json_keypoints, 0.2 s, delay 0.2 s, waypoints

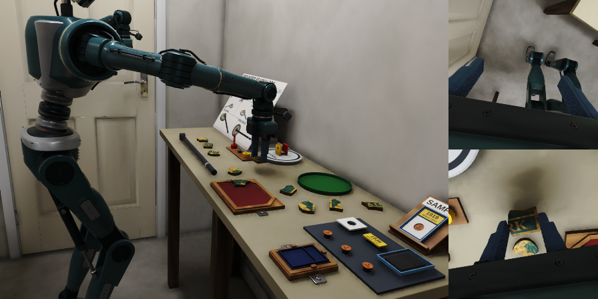R 476 -516 53, 0 0 -100, -14 -99 0, 44. L 317 281 277, 1 1 -100, 0 -100 -1, 110. Base. Camera -241 -1322 392, 56 78 -29, 82 -57 5
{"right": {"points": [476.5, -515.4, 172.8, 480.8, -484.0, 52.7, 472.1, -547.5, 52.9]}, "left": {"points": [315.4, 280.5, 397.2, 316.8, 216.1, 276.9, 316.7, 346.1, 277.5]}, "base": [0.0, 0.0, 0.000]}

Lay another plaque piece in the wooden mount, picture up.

{"right": {"points": [394.2, -585.8, 178.1, 397.8, -556.7, 58.0, 391.2, -615.4, 58.1]}, "left": {"points": [316.5, 280.9, 397.3, 316.6, 215.9, 277.3, 316.5, 345.9, 277.3]}, "base": [-0.4, -0.3, 0.000]}
